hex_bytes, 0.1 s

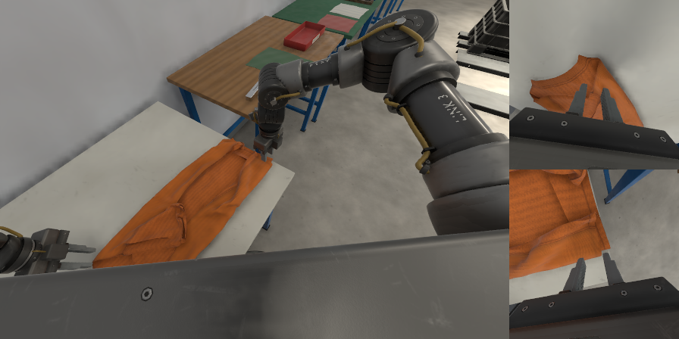R 48 548 409, 1 100 0, 61 0 79, 33. L -463 550 55, 27 96 6, -20 0 98, 27. Base. Head -5 58. Camera 621, 0 85 53, 100 0 0

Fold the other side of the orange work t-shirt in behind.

800800800800800800B398067FF810800800800C19800800800800800
